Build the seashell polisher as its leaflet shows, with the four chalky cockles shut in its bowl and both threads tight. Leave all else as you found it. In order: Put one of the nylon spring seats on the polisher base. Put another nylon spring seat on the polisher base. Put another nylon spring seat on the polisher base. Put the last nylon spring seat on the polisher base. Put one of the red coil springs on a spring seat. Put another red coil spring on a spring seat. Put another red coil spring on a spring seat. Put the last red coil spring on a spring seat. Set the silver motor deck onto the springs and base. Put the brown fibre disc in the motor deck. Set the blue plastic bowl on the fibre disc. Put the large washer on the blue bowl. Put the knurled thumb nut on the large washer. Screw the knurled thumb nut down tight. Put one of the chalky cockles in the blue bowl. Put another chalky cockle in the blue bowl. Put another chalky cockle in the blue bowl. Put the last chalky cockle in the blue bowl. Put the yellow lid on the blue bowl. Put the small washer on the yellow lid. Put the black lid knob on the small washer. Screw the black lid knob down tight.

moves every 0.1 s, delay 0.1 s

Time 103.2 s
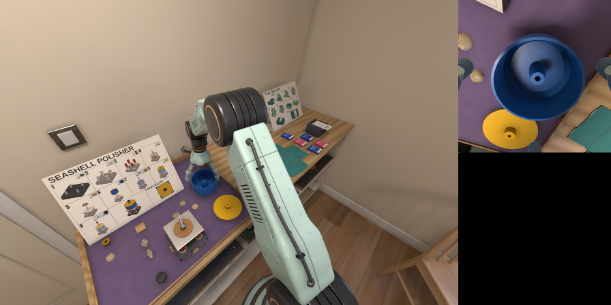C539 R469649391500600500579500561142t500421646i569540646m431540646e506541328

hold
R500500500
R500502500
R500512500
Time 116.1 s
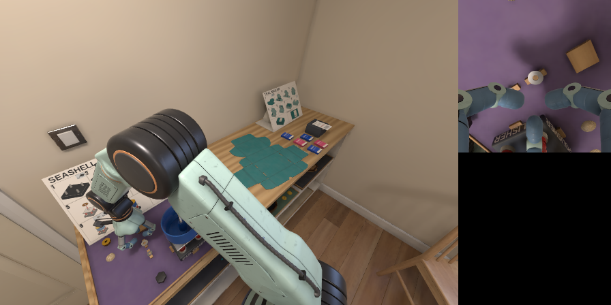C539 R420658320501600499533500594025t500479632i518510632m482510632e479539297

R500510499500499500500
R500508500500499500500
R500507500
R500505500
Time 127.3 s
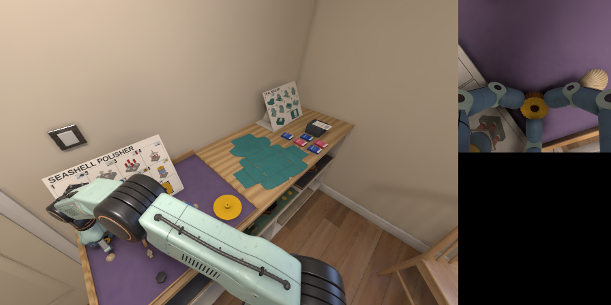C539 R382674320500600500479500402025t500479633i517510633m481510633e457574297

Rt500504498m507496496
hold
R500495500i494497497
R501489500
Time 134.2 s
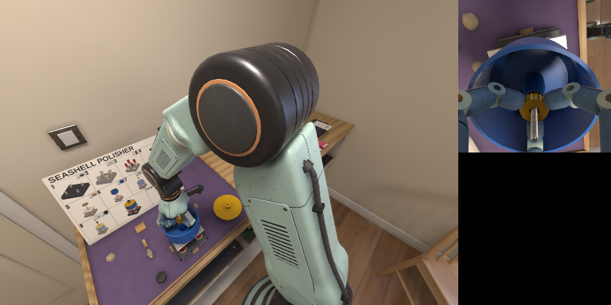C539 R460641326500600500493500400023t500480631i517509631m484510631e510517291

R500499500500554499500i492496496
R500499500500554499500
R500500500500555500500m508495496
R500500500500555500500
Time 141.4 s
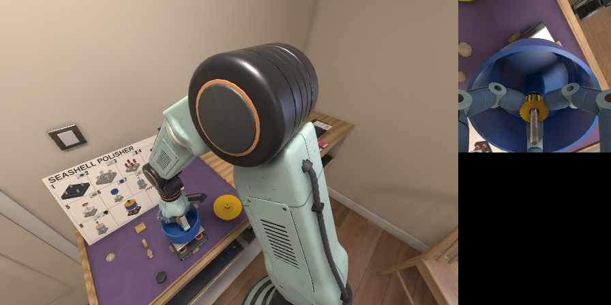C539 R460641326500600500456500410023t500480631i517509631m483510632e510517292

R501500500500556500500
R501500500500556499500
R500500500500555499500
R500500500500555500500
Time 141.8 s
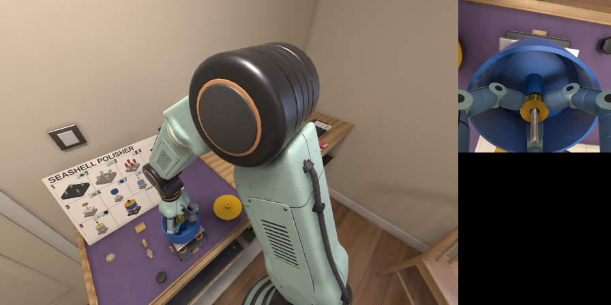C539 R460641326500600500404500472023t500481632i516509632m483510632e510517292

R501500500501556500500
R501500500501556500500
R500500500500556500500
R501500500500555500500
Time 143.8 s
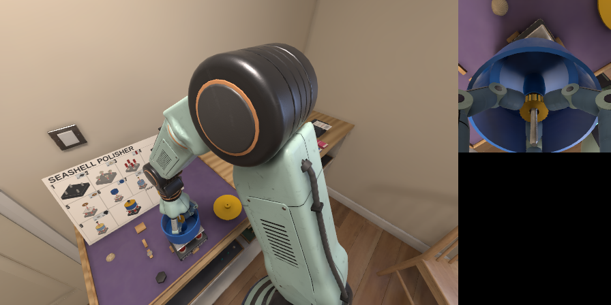C539 R460641326500600499591500459022t500480632i516509632m483509632e510518292

R500500499501498500500t500503499i496498498m504497498
R500500499500492500500t500501500i499500500m501500500
R500500500500474500500t500498500i502501500m498501500
R500500500500455500500t500496500i503502500m497502500
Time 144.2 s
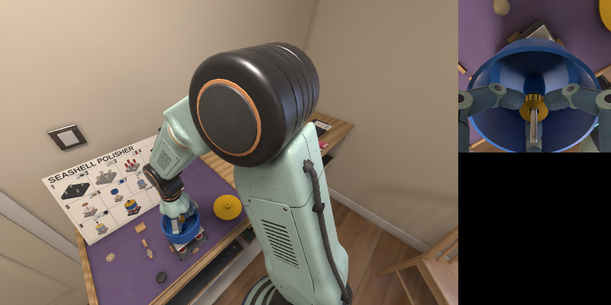C539 R460641326500600500593500464023t500480632i516510632m482509632e510517292

R500500499500446500500
R500500500499445500500i502501500
R500500500499444500500
R500500500500445501500i502500500m499501500
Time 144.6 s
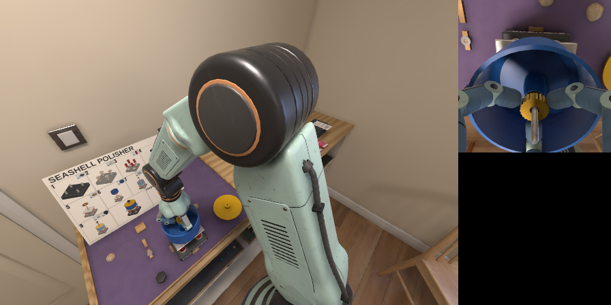C539 R460641326500600500596500527030t500476632i519512632m480511632e510517292

R500500500500445501500
R500500500499444500500
R500500500499444500500
R500500500499445501500
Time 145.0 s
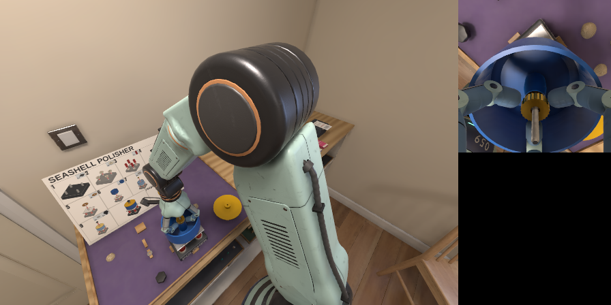C539 R460641326500600500535500594032t500476632i521512632m479512632e510517292

R500500500500445501500
R500500500500445500500
R500500500500445500500
R500501500499445500500
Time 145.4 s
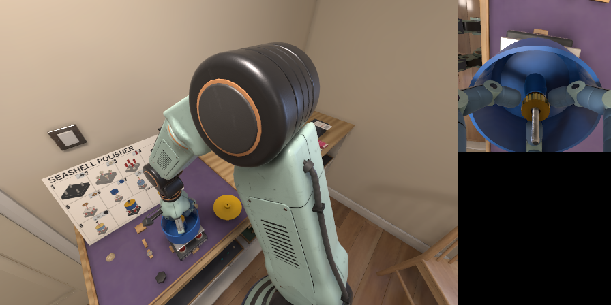C539 R460641326500600500454500589032t500476632i521512632m479512632e510517292

R500500500499446500500
R500500500500445500500
R500500500500445501500
R500500500499444501500
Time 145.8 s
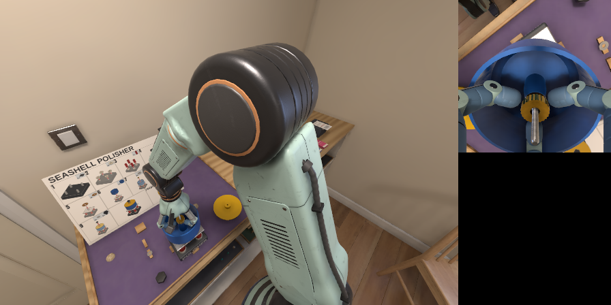C539 R460641326500600500407501536032t500476632i521512632m479512632e510517292

R500500500499444500500
R500500500500444500500
R499500500500444501500
R500500500500445501500
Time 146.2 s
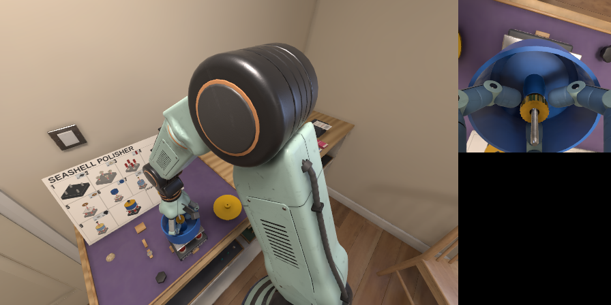C539 R460641326500600499411500454032t500476632i521512632m479512632e510517292

R500500500500444500500
R500500500500445500500
R500500500500445500500
R500500500500445500500
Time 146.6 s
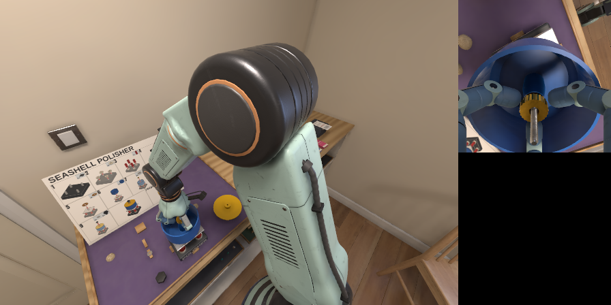C539 R460641326500600500485500401032t500476632i521512632m479512632e510517292

R500500500499445500500
R500500500499448501500
R500500500500468501500
hold
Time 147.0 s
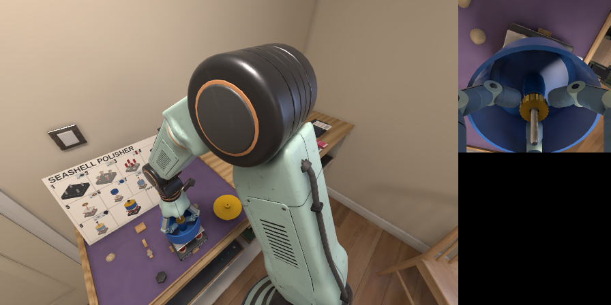C539 R460641326501600499555499416032t500476632i521512632m479512632e510518292

hold
hold
R500500501500501500500t500505500i496498500m504498500
R500500500500502500500
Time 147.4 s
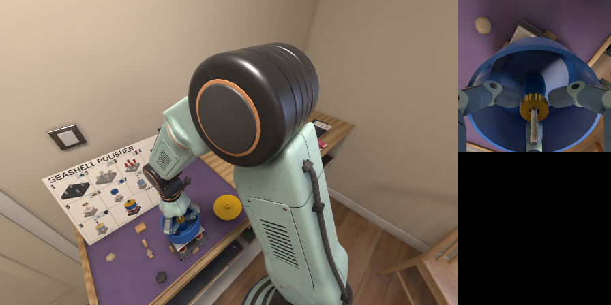C539 R460641326500600500569500428032t500476632i521512632m479512632e510517292

R500500500500502500500t500505500i496498500m504498500
R500500500500506500500t500499500i498499500
R500500500500525500500t500501499i497498498m503498498
R500500500500545499500t500504497i494496496m506496496
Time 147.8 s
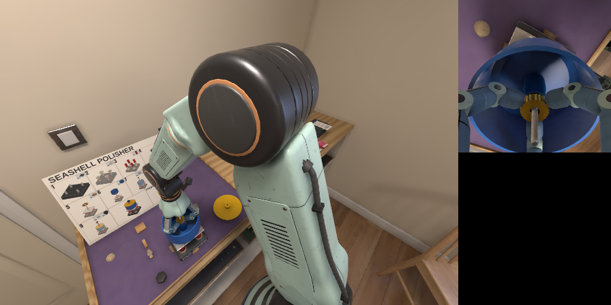C539 R460641326500600500561500421026t500479633i518510633m482511633e510517292

R500500500500553499500t500506496i491496494m508495494
R500500500500555500500
R500500500501556500500
R500499500501555499500m507495496
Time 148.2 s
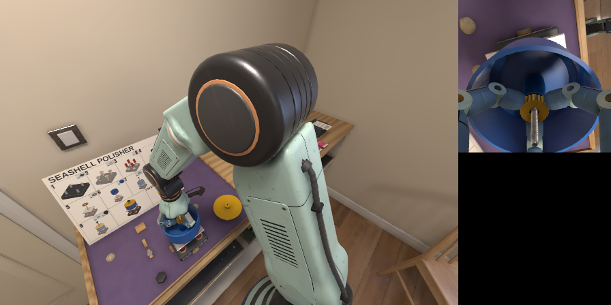C539 R460641326500600500486500401023t500480631i517509631m483510631e510518292

R500499500500555499500
R500500500500556500500
R500499500500555500500
R500499500500555500500
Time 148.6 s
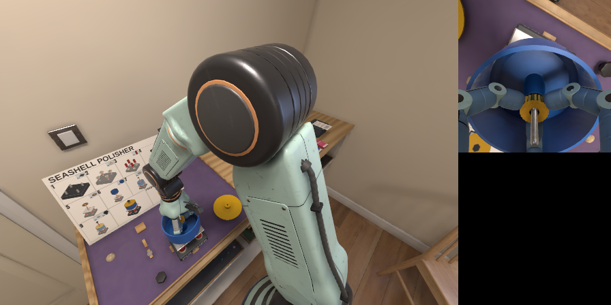C539 R460641326500600500417500444023t500480631i517509631m483510632e510518292

R500500500501555499500
R501499500501555499500
R500499500500555500500
R500500500500556500500
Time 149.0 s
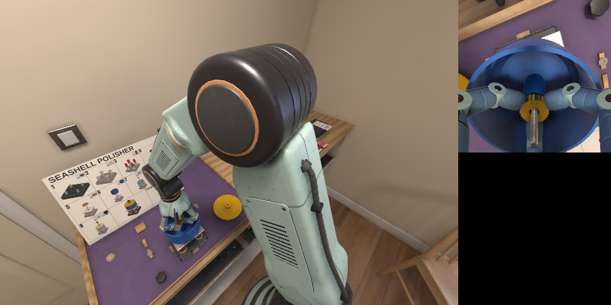C539 R460641326500600500403500523023t500480631i517509631m483510632e510518292

R501500500500556500500
R500499500500555500500
R500499500500556499500
R501500500501555499500
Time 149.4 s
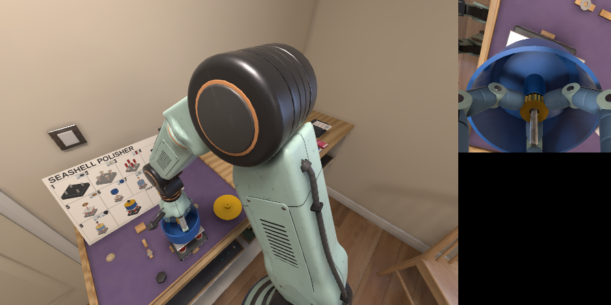C539 R460641326500600499452501588023t500480631i517509631m483510632e510518292

R500500500501556500500
R500499499500556500500
R500499500500555500500
R500500500501554500500
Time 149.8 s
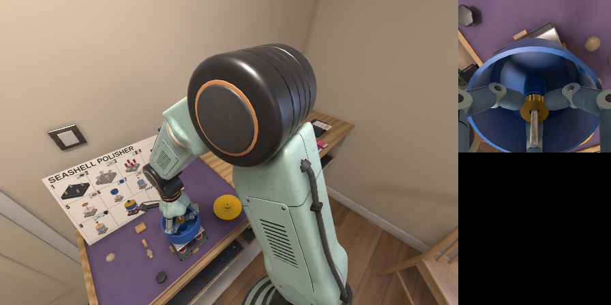C539 R460641326500600499524500597023t500480631i517509631m483510632e510518292

R500500499501555499500
R500499499500556499500i493496496m507495495
R500499500500555500500
R500500500501555500500
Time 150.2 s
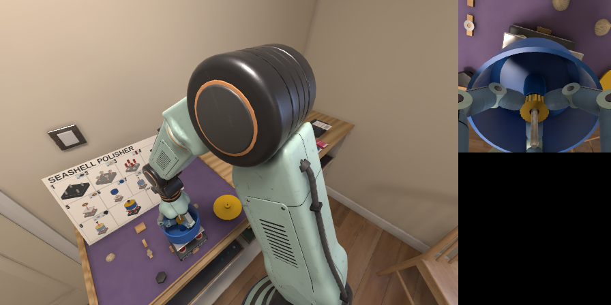C539 R460642326501600499588500547023t500480631i517509631m483510632e510518292

R500500500501556500500
R500499500500550500500
R500499500500532499500
R500500500500511499500
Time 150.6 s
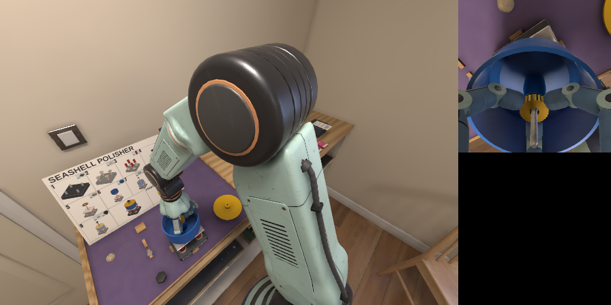C539 R460642326500600499595500468023t500480631i517509631m483509632e510518292

hold
hold
R500499500500498500500t500502499i496498498m503497498
R500499500500492500500t500501500i499500500m501500500
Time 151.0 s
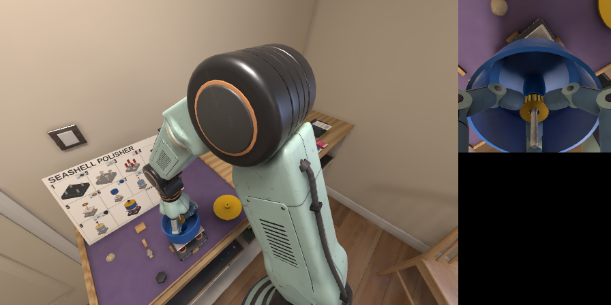C539 R460642326500600499591499460023t500480631i517509631m483509632e510518292

R500500500500474501500t500498500i502501500m498501500
R500500500500456501500t500497500i503501500m498502500
R500500500500447500500
R500500500500445500500m499501500
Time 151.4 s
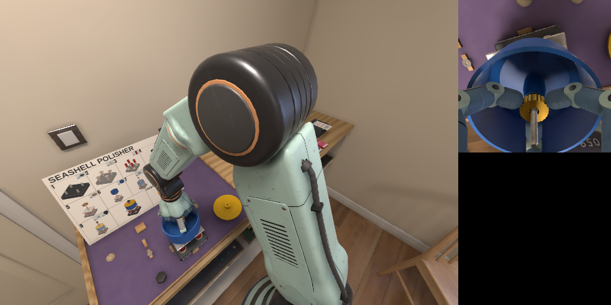C539 R460642326500600500600500506028t500477632i519510632m481510632e510518292

R500500500499444500500t500499500i501501500m499501500
R500500500499444500500i501501500m499501500
R500500500500446501500t500499501
R500500500500445501500i501501501m499501501
